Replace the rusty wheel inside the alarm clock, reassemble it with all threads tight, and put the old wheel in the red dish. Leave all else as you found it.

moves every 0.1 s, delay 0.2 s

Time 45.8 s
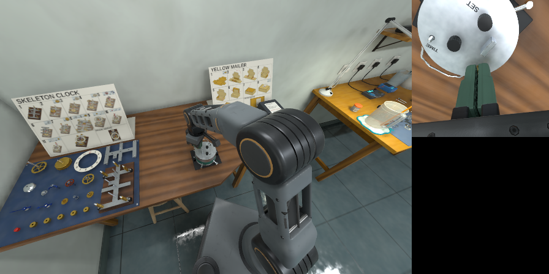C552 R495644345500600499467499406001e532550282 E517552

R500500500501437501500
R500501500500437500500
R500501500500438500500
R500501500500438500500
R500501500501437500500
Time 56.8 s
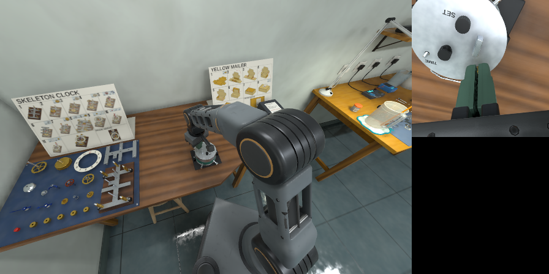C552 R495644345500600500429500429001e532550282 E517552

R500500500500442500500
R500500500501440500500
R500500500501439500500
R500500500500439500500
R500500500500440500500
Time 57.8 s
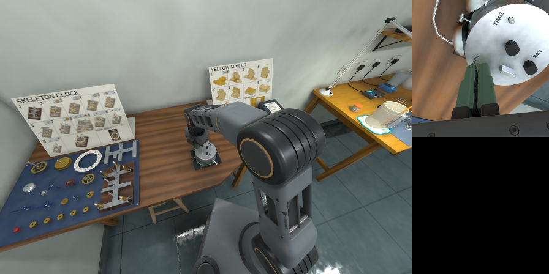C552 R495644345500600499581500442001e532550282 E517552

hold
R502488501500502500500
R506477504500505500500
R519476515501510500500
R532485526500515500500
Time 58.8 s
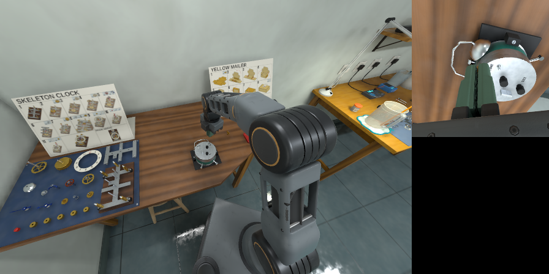C552 R513638359500600500562500421001e538550285 E517552

R527538522500516499500
R518536515501513500500
R510532509501510500500
R504524504501506500500
R501517501
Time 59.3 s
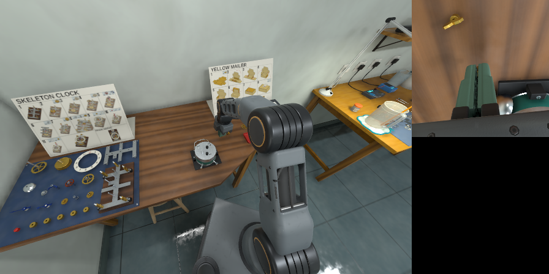C552 R528656370500600500538500408001e541560299 E517552

R500508500
R500503499
hold
hold
R500501500499500500519
hold
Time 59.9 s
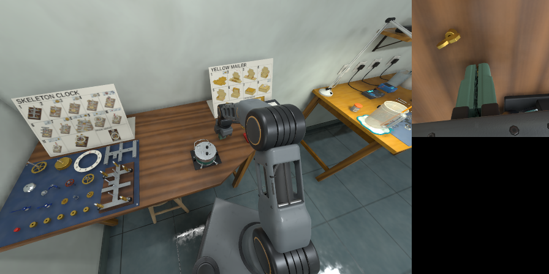C552 R528662371500600500535501406001e541563302 E517552

R500501500500500500500
hold
hold
hold
hold
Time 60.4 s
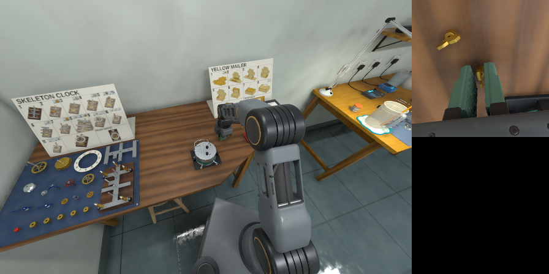C552 R528662371500600500535500406017e541563303 E517552

hold
R500494499500501500500
R500483499500502500500
R496470493500507500500
R489461481500513500500
R481462468500518500500
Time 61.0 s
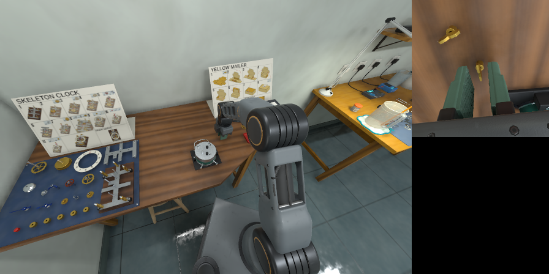C552 R528658370500600500532500405020e542561301 E517552

R475469459500520500500
R472478454499520500500
R471485451499520500500
R472492453499519500500
R475499459499516500500
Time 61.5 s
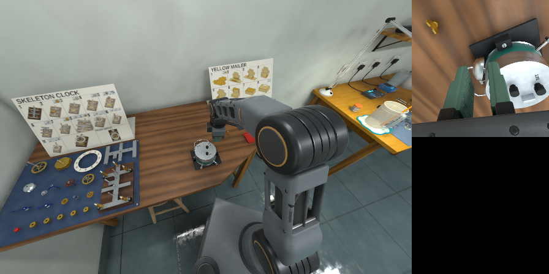C552 R517642352500600501500501400020e540549284 E517552

R481504469499513501500
R488508480499509501500
R494507490500505500500
R498504497500502500500
R500501499
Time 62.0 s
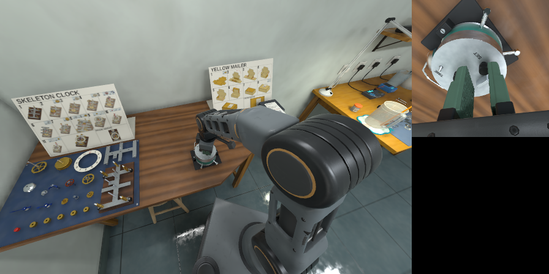C552 R507642336500600500477500403020e539545273 E517552

hold
hold
R500505500
R500509500
R500511500
R500508500
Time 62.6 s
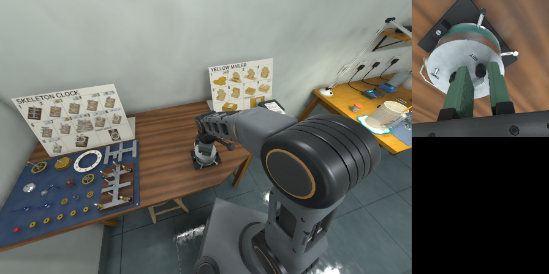C552 R506643335500600500476500403020e539545273 E517552

R500504500
hold
hold
R500500500500500500480
hold
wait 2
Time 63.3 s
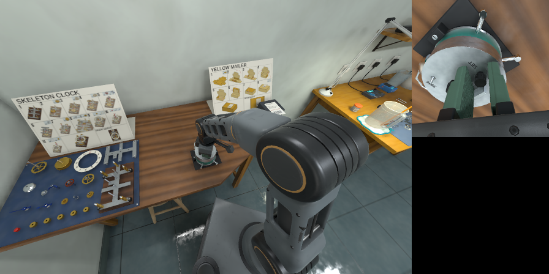C552 R506647335500600500476500403020e538546275 E517552

hold
hold
R500495500
R500485500
R500481500
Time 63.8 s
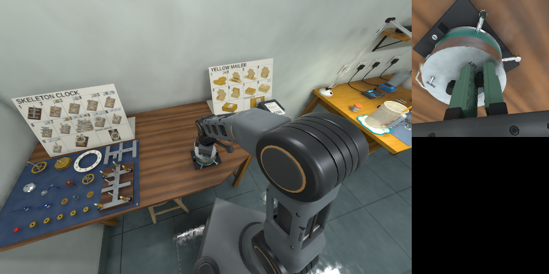C552 R506647335500600500476500403012e538546275 E517552

hold
R500498500
hold
hold
R511502503500496500500
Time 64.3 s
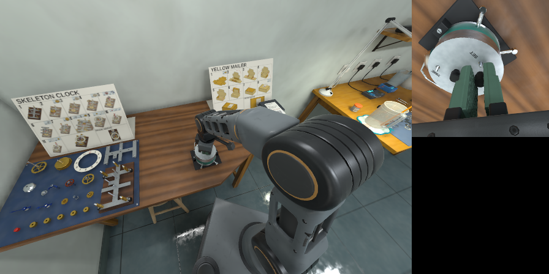C552 R506642335500600500476500403012e539544272 E517552

R524505507500491500500
R540509511500486500500
R550513513500483500500
R555517515500481499500
R556520515500480499500
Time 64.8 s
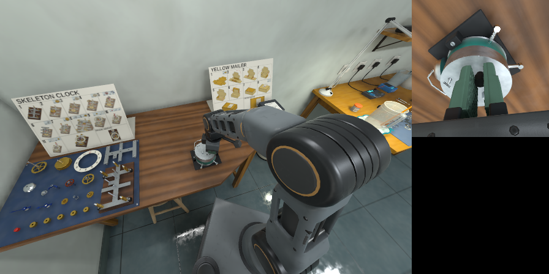C552 R515644338500600500487500401012e542544273 E517552

R552524514501480499500
R546527512501481499500
R534528509500484499500
R522527506500488499500
R510523503501493500500
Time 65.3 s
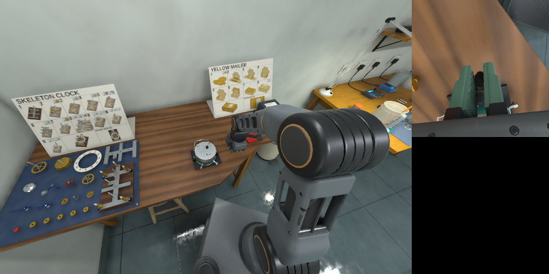C552 R542655344500600500522500402012e548547282 E517552

R503517501501497500500
R500509500500499500500
hold
hold
R500500500
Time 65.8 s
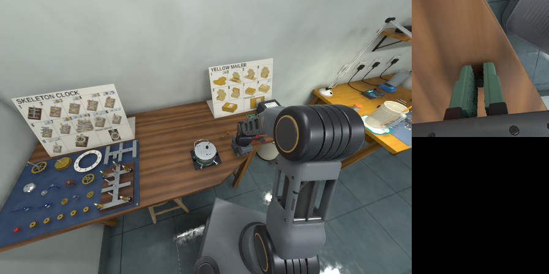C552 R548664346500600500533500406012e550551289 E517552

hold
hold
hold
R500500500500500500510
R500500500500500500508
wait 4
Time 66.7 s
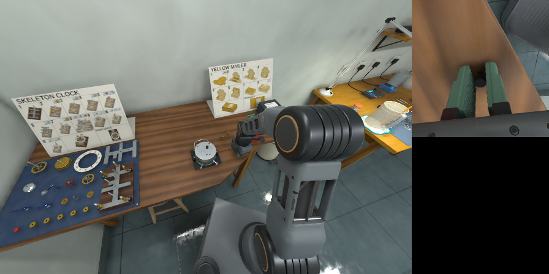C552 R548664346500600500533500406019e550551289 E517552

R500499500
R500491500500499500500
R499480500500498500500
R491466499500492500500
R480456498500486500500
R465457498500481500500
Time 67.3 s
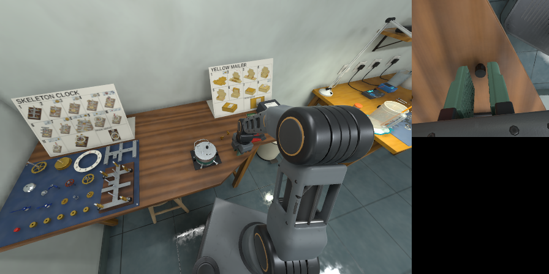C552 R547659346500600500536500407020e550550286 E517552

R452465497500480500500
R444476497500480500500
R441485497500480500500
R445494497499482500500
R452501497499485500500
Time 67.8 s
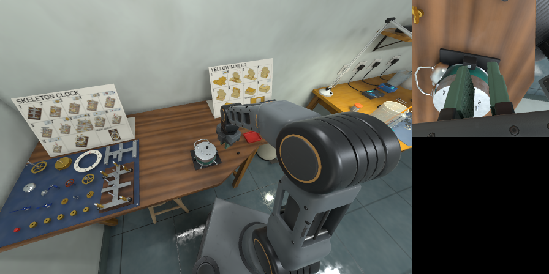C552 R526641345500600501564500424020e545545276 E517552

R465507498500489501500
R479510499500492501500
R490508500
hold
hold
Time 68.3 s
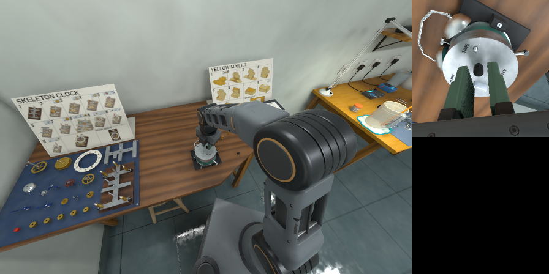C552 R507642344500600500580500440020e538547278 E517552

hold
R500505500
R500510500
R500511500
R500508500
R500505500
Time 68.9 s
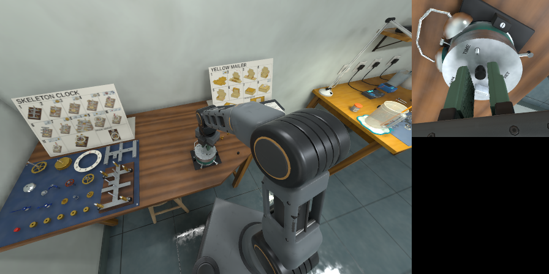C552 R507645344500600500580500439020e537548280 E517552

R500502500
hold
R500499500500499500480
hold
hold
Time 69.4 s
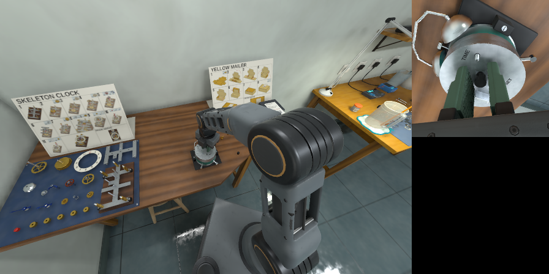C552 R507647344500600500580500440020e536548281 E517552

hold
hold
hold
R500498500
R500490500
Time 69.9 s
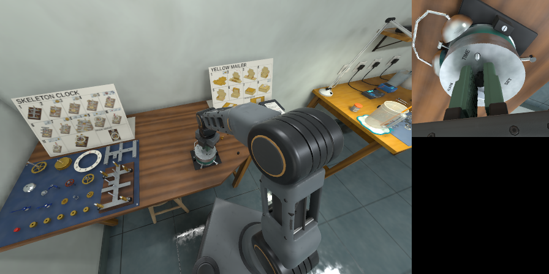C552 R507647344500600500580500440012e536548281 E517552

R501481500
R501484499
hold
hold
R500500500
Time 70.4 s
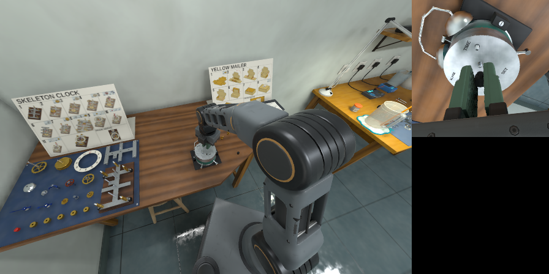C552 R507642344500600500580500440012e538547278 E517552

hold
R505501504500504500500
R513503510500511500500
R526507519500521500500
R537511527500530500500
R545515532500537500500
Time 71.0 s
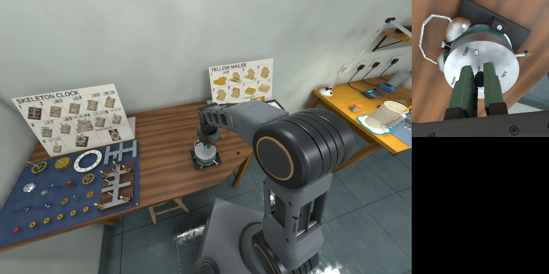C552 R508642345500600500578500437012e538547280 E517552

R547518534500539500500
R545521532500538500500
R541525530501537499500
R533527524501533499500
R522528516500526500500
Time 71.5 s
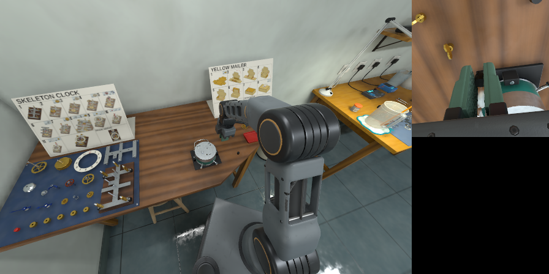C552 R531650361499600499523499403012e544553292 E517552

R512525509500518500500
R505520504501509499500
R501512501501503499500
R500506499
hold
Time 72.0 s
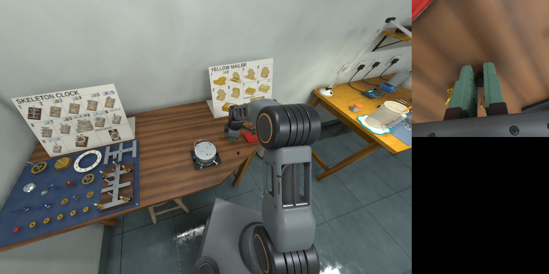C552 R541663369500600500482500402012e547561301 E517552

hold
R500500500
hold
hold
hold
R500500500500500500510
R500500500500500500508
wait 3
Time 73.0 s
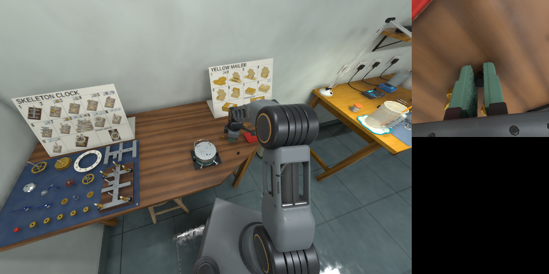C552 R541664368500600500482500402012e547561302 E517552

hold
R500496500500501500493
R500486500500502500500
R497473498500507501500
R491459493500517501500
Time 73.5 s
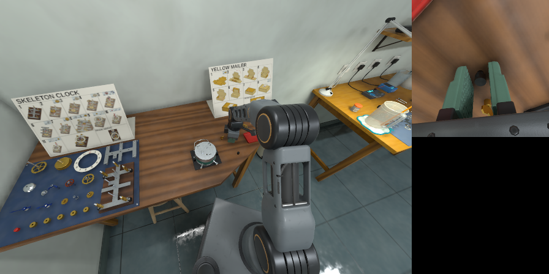C552 R541663368500600500481500402021e547561302 E517552

R481454486500525500500
R470458478499529500500
R461468471499531500500
R455479467499531500500
R452488465499531500500
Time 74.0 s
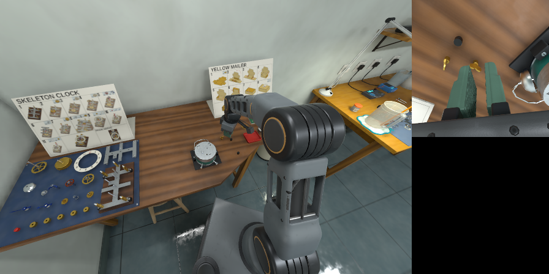C552 R532643362500600500446500416015e545552290 E517552

R451497465499531501500
R454503467500529501500
R460507471500525501500
R469510477499520500500
R479512486499514500500
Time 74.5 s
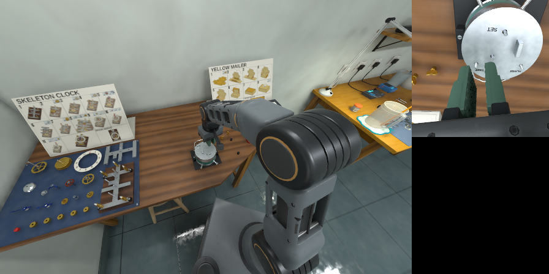C552 R510639347500600500413500451015e539547278 E517552

R489511492499509501500
R496506497500504501500
hold
hold
R500505500
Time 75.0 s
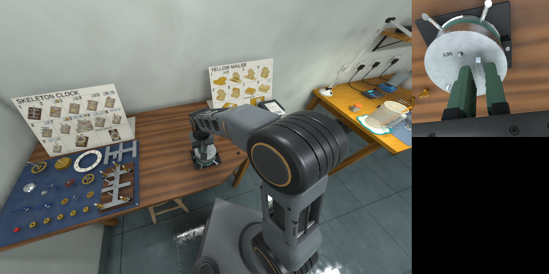C552 R500644340500600500404500473015e535547277 E517552

R500509500
R500510500
R500508500
hold
hold
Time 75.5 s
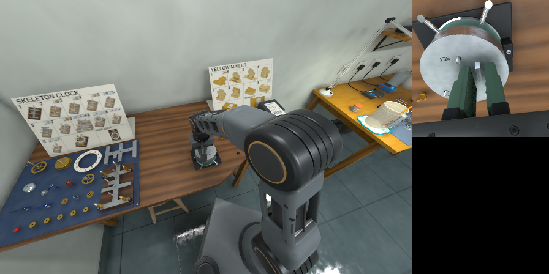C552 R500647340500600500404500472015e535548279 E517552

R500500500
R500500500500500500485
hold
hold
hold
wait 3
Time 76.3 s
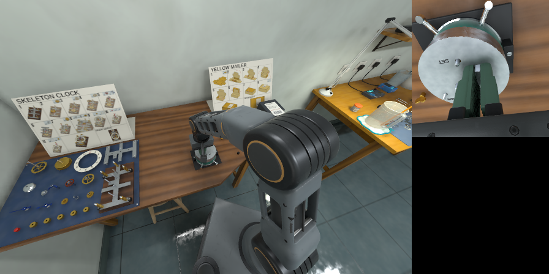C552 R500648340500600500404500472006e534548279 E517552

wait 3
R500488500
R500475500
R500463499
R498458497
R490454490
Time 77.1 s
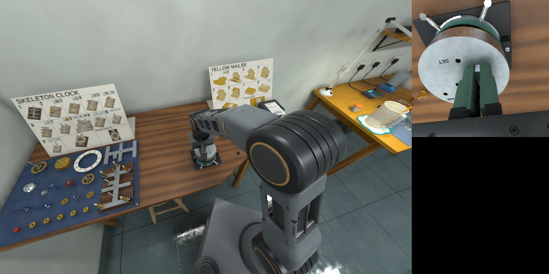C552 R500643340500600500404500472005e535547277 E517552

R479457481
R468480470
R461508464
R461532463
R464543467
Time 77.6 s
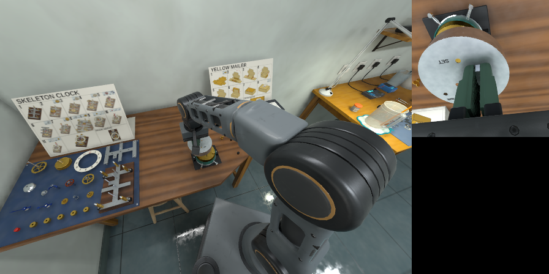C552 R492624333500600501404500472005e538543267 E517552

R470549472
R475551477
R482548483
R489541490
R495530495
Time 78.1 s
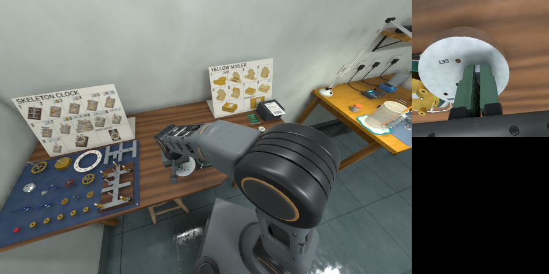C552 R476642318501600500404501472005e527547270 E517552

R499521498
R500511500
hold
hold
R500500500
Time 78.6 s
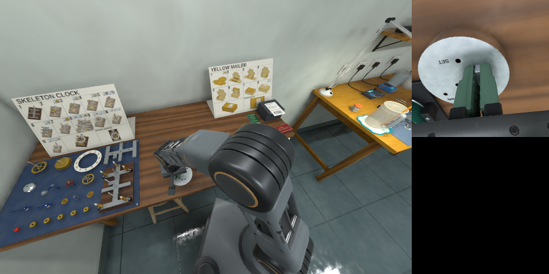C552 R472658314500600500404500472005e520551274 E517552

hold
hold
hold
R500500500500500500510
hold
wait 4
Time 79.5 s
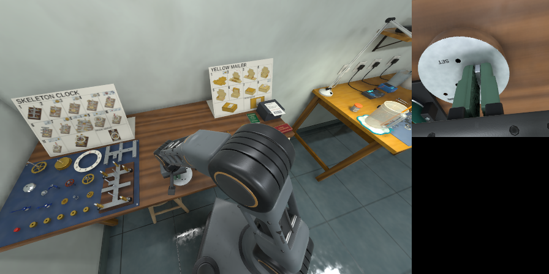C552 R472658314500600500404500472011e520551273 E517552

R500499500500500500505
R500491501500504500500
R501480501500510500500
R505471505500527500500
R510466511499545500500
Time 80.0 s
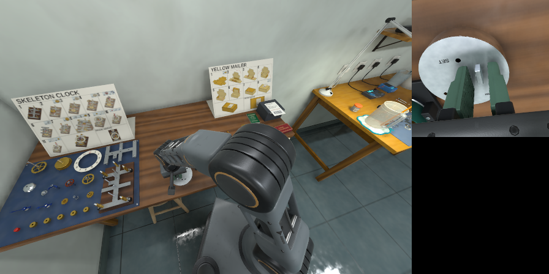C552 R472657314500600500403500474020e521550273 E517552

R516469520499556500500
R521475526500560500500
R524483530500560500500
R525489532500560500500
R526494534500560500500
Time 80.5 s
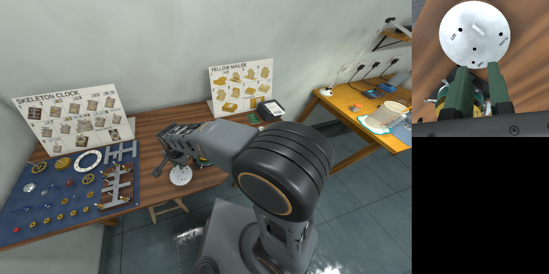C552 R476643320500600500408500539020e529546271 E517552

R527498534500560500500
R527501534500560500500
R526504533500559500500
R524507531500556500500
R522510528500552500500
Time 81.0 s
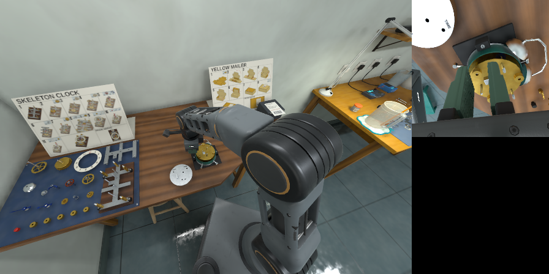C552 R491639338500600500503500600020e533547276 E517552

R517511521500542500500
R510511513500529500500
R505507506500516499500
R502503502
hold
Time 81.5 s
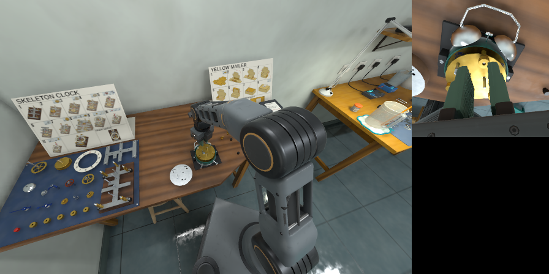C552 R501644350499600500575501566020e534551284 E517552

hold
R500506500
R500512500
R500515500
R500513500500500500480
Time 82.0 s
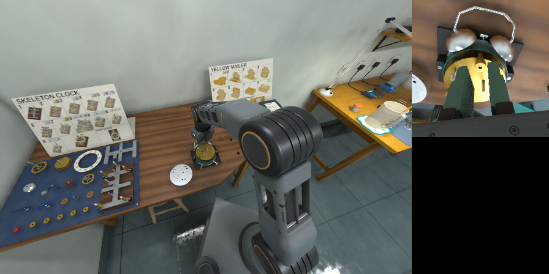C552 R502645351500600500579500562020e534552285 E517552

R500508500
hold
hold
hold
hold
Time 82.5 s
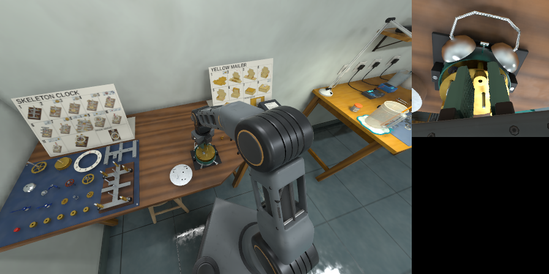C552 R502651351500600500579500562016e532553288 E517552

R500499500500496501500
R500499500501475500500
R500499500501452500500
R500499500500440500500
R500499500500438500500
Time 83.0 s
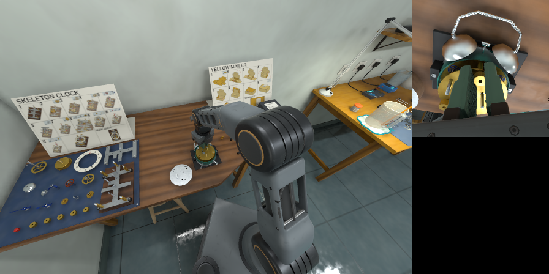C552 R502651351500600500569500572013e533553287 E517552

R500499500500437500500
R500499500500437500500
R500499500501438500500
R500499500501438500500
R500499500501437500500
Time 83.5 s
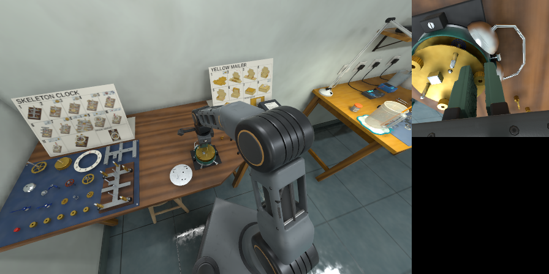C552 R502651351500600500467500594013e533553287 E517552

R500500500500437500500
R500500500500437500500
R500500500500437500500
R500500500501437499500
R500500500501438500500
